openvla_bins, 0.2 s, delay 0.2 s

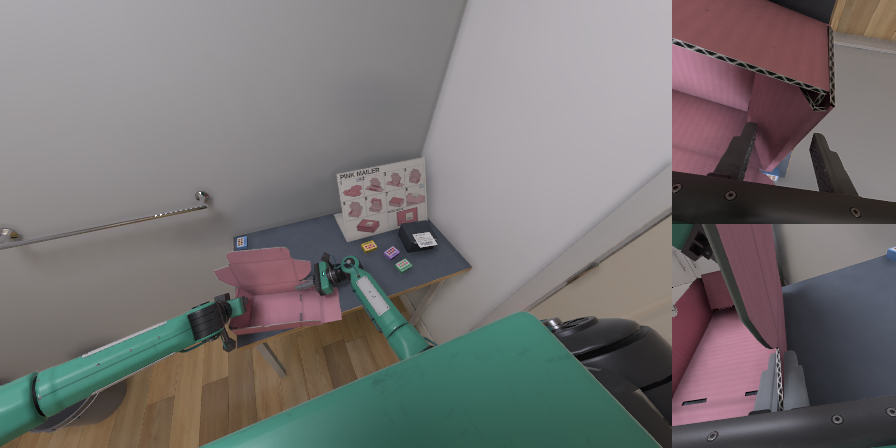R -136 227 819, -93 34 14, -14 -68 71, 2. L -336 266 753, -9 14 99, -97 23 -12, 53. Base. Camera 1556, 0 -70 -72

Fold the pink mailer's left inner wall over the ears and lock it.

128 128 128 128 128 128 1 128 128 128 128 128 128 121 128 128 128
